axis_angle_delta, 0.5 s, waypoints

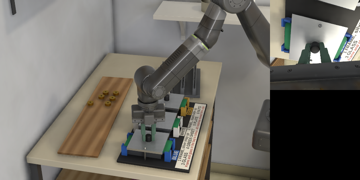R 499 310 72, 0 0 -100, -90 -44 0, 21. Base. Camera 17 1526 948, 35 -81 -47, -92 -39 -2

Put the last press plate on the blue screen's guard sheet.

position: 0.0 0.0 -0.7; rotation: 0.57 -0.82 -0.08 0.1; gripper: 3.4
